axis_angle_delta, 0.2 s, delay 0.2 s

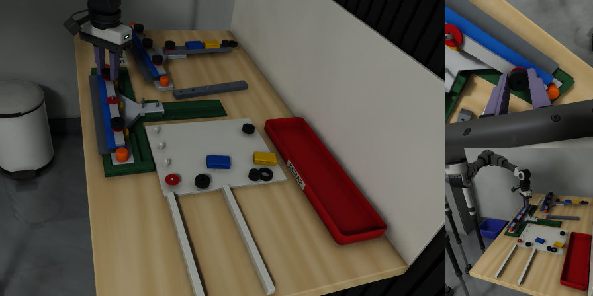R 552 245 53, 0 -1 -100, -75 67 0, 27. Base. Camera 512 -601 536, 31 71 -64, 95 -29 15

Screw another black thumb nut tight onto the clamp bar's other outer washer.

position: 0.1 0.0 0.0; rotation: 0.00 -0.03 -1.00 49.8; gripper: 3.9
base: 0.0 0.0 0.0
